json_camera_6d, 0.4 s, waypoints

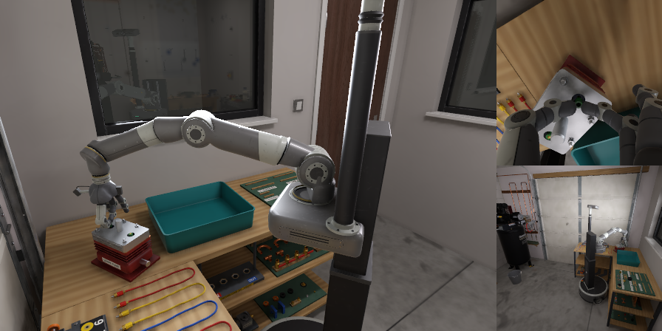R -534 221 1095, 0 94 35, -9 -35 93, 7, tips 0 -17 158, 30 101 173, 0 13 160, -30 103 173. Base. Camera 753, 0 -94 -35
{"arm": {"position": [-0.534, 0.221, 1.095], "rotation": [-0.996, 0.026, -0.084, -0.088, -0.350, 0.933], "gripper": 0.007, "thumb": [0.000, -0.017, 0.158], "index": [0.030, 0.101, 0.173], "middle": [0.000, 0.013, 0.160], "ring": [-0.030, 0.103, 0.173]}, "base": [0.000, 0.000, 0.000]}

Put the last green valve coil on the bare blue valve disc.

{"arm": {"position": [-0.534, 0.222, 1.095], "rotation": [-0.996, 0.026, -0.084, -0.087, -0.350, 0.933], "gripper": 0.000, "thumb": [0.000, -0.015, 0.157], "index": [0.030, 0.101, 0.173], "middle": [0.000, 0.009, 0.158], "ring": [-0.030, 0.103, 0.173]}, "base": [0.000, 0.000, 0.000]}
